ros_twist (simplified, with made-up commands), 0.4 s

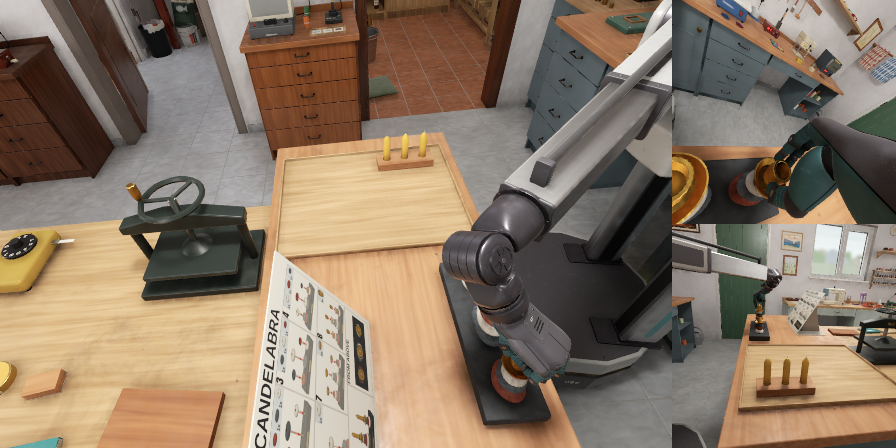R 442 634 940, 0 0 -100, -88 47 0, 25, tips 15 23 122, 24 64 123, 6 62 123, -9 31 78, -18 32 70. Base. Camera 650 913 1532, 17 -67 -72, -98 -15 -9

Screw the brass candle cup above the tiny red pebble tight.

twist: {linear: {x: 0.002, y: -0.002, z: 0.000}, angular: {x: 0.00, y: 0.00, z: 0.02}}
gripper: {position: 0.004}
thumb: {thumb_x: 0.011, thumb_y: 0.077, thumb_z: -0.041}
index: {index_x: -0.006, index_y: -0.045, index_z: -0.014}
middle: {middle_x: -0.003, middle_y: -0.042, middle_z: -0.020}
ring: {ring_x: 0.000, ring_y: -0.004, ring_z: -0.012}
little: {little_x: 0.006, little_y: -0.001, little_z: -0.018}
cmd_vel: {linear: {x: 0.000, y: 0.000}, angular: {z: 0.000}}
